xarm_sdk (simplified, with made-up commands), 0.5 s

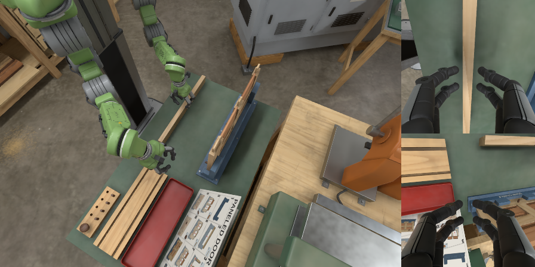R 492 -341 217, 24 24 -94, 0 97 25, 17, tips 18 -17 146, 18 16 146, -18 17 147, -18 -17 146. L 363 -1 72, 9 0 -100, 100 0 9, 34, tips 18 25 147, 18 -25 146, -18 -25 146, -18 25 146. Base. Camera 712 -497 972, -19 38 -91, 88 47 1
right.set_servo_cartesian([492.4, -341.2, 217.3, 165.3, 13.7, 176.7])
right.set_gripper_position(114)
right.move_thumb(18.4, -16.9, 146.5)
right.move_index(18.4, 16.1, 146.1)
right.move_middle(-18.4, 16.7, 146.8)
right.move_ring(-18.4, -16.8, 146.3)
left.set_servo_cartesian([362.9, -1.3, 72.0, 174.9, 0.0, 90.0])
left.set_gripper_position(232)
left.move_thumb(18.1, 25.2, 146.6)
left.move_index(18.4, -25.1, 146.2)
left.move_middle(-18.4, -25.3, 146.2)
left.move_ring(-18.4, 25.0, 146.5)
base.move(0.0, 0.0, 0.0)

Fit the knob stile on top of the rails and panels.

right.set_servo_cartesian([434.9, -423.1, 167.0, 166.9, 19.7, 198.1])
right.set_gripper_position(117)
right.move_thumb(18.4, -16.3, 146.6)
right.move_index(18.4, 16.4, 146.2)
right.move_middle(-18.4, 16.3, 146.7)
right.move_ring(-18.4, -16.9, 146.2)
left.set_servo_cartesian([363.0, -1.5, 71.9, 174.9, 0.0, 90.0])
left.set_gripper_position(231)
left.move_thumb(18.1, 25.3, 146.5)
left.move_index(18.4, -24.7, 146.1)
left.move_middle(-18.4, -25.8, 146.2)
left.move_ring(-18.4, 24.5, 145.8)
base.move(0.2, 0.0, 0.0)
